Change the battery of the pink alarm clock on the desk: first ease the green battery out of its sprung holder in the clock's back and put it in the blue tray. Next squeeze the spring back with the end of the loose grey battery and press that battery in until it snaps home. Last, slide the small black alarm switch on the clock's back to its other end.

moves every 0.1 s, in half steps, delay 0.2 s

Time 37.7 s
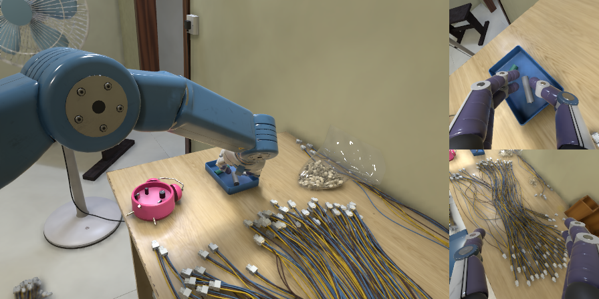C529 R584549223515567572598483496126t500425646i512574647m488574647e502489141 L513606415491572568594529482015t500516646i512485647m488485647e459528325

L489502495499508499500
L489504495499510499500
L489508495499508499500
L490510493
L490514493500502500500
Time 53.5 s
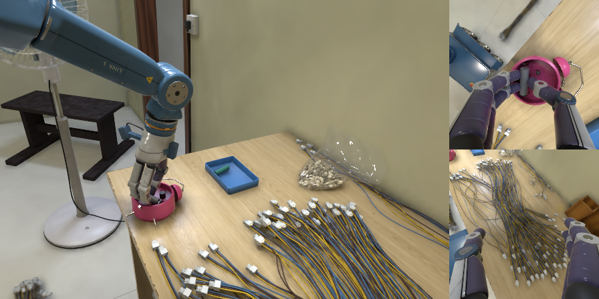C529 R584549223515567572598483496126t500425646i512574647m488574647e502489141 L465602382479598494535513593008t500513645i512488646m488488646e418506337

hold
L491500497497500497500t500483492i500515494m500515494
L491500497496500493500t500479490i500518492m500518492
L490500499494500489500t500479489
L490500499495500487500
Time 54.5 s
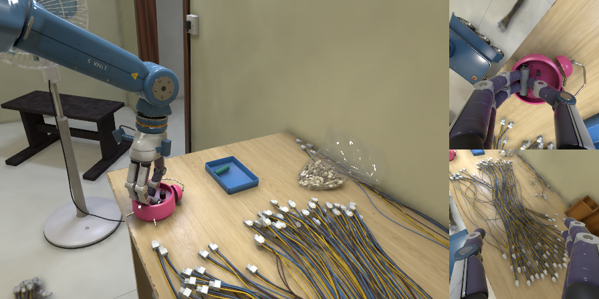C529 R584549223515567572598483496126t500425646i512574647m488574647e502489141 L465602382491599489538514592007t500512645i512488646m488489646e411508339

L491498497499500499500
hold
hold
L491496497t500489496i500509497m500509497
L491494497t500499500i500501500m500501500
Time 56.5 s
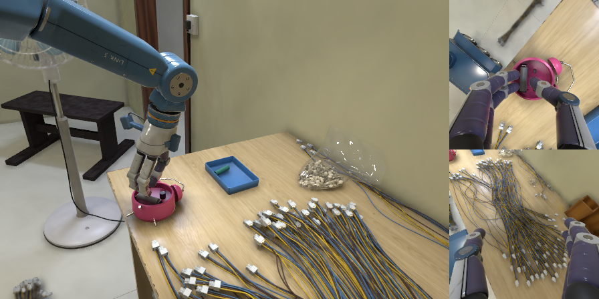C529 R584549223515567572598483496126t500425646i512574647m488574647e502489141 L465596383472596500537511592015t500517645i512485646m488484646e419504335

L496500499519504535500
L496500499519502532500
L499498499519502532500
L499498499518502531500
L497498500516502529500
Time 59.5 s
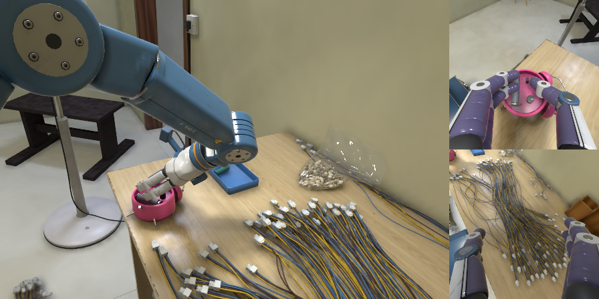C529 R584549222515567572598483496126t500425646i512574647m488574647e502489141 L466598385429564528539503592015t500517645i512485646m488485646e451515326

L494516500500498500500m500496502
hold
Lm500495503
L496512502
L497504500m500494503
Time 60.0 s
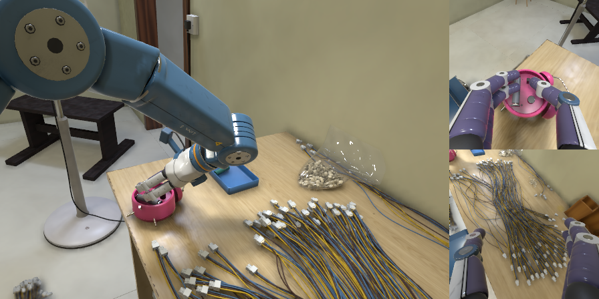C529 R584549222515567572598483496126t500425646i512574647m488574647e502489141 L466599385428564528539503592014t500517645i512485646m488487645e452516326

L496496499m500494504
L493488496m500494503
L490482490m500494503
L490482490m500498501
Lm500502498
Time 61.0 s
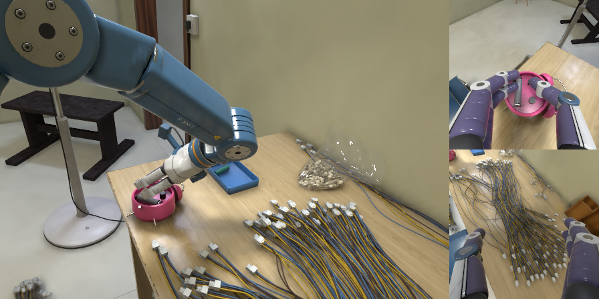C529 R584549223515567572598483496126t500425646i512574647m488574647e502489141 L466596384428564527538503592016t500517645i512485646m488483647e450513325

L482502519
L478506526
L482510522
L489510514
L496508510
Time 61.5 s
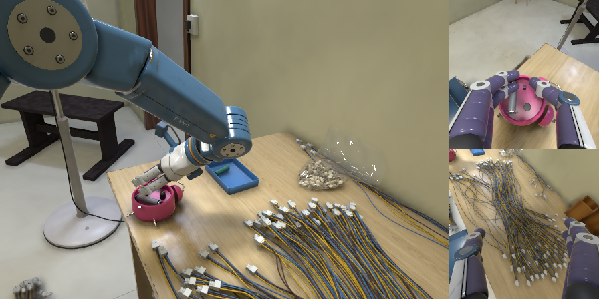C529 R584549223515567572598483496126t500425646i512574647m488574647e502489141 L463598388428564527538503592015t500517645i512485646m488484647e449514327

L497504509
L497500509
L497498509
L499500510
L499500507
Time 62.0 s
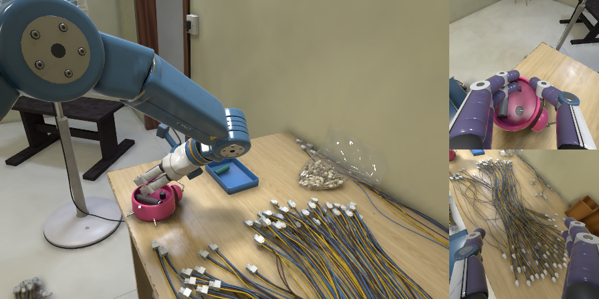C529 R584549223515567572598483496126t500425646i512574647m488574647e502489141 L464599391428564527538503592015t500517645i512485646m488484647e449517329

hold
hold
hold
hold
hold
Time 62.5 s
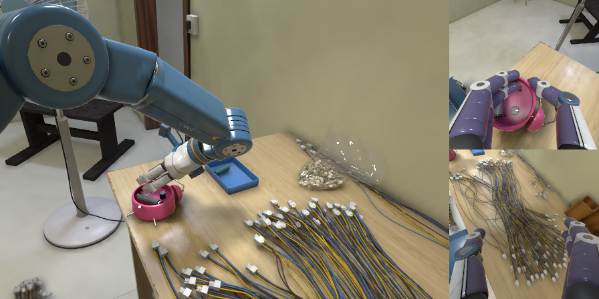C529 R584549223515567572598483496126t500425646i512574647m488574647e502489141 L464600393428564527538503592016t500517645i512485646m488484647e450519329

L496498499m500501499
hold
hold
hold
L493484493t500513500i500487500m500487500
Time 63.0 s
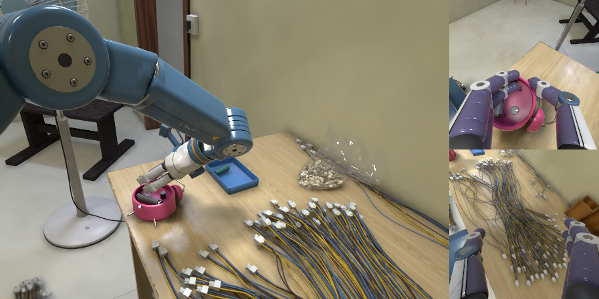C529 R584549223515567572598483496126t500425646i512574647m488574647e502489141 L464600393428564527538503592016t500517645i512485646m488484646e450520329

L494468489t500522500i500478500m500475499
L505448486m500478500
L521436481i500487500m500488500
L533430479t500504500
L536432479
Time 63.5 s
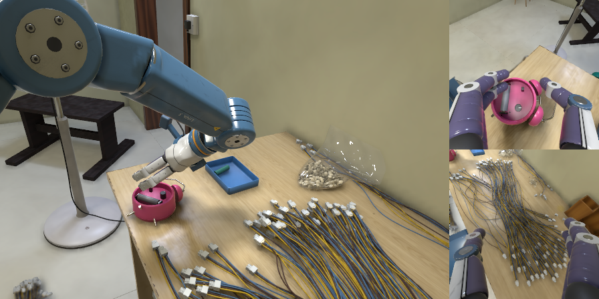C529 R584549223515567572598483496126t500425646i512574647m488574647e502489141 L466593391428564528538503592055t500536645i512466647m488463646e450516328

L529444484
L518460487
L505480491
hold
hold
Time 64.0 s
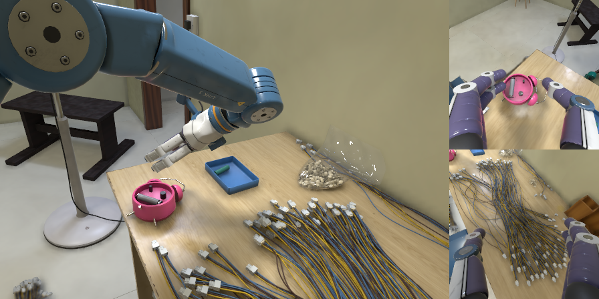C529 R584549223515567572598483496126t500425646i512574647m488574647e502489141 L474580388428564528538503592059t500539645i512463647m488462646e453512322

hold
hold
hold
hold
hold
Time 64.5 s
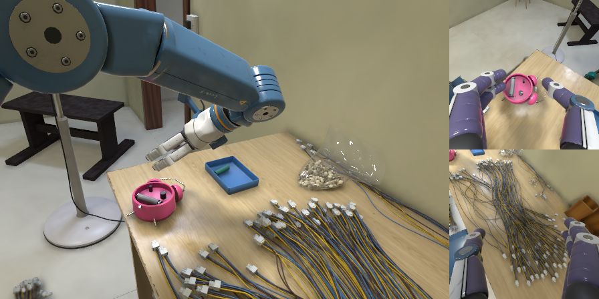C529 R584549223515567572598483496126t500425646i512574647m488574647e502489141 L475579387428564527538503592059t500539645i512463647m488462646e453512322

hold
hold
hold
hold
hold
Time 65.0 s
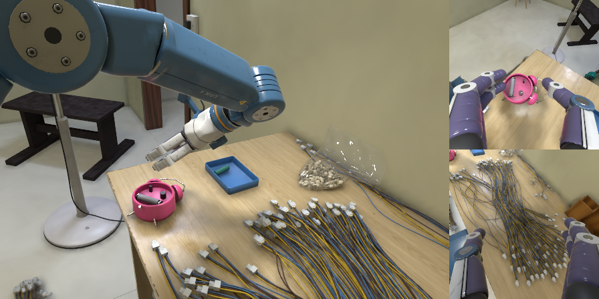C529 R584549223515567572598483496126t500425646i512574647m488574647e502489141 L475579387428564527538503592059t500539645i512463647m488462646e453512322

hold
hold
hold
hold
hold
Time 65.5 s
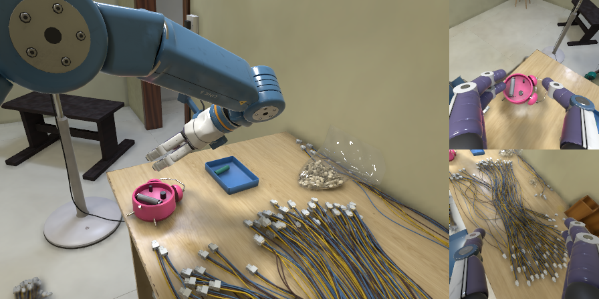C529 R584549223515567572598483496126t500425646i512574647m488574647e502489141 L475579387428564527538503592059t500539645i512463647m488462646e453512322

done
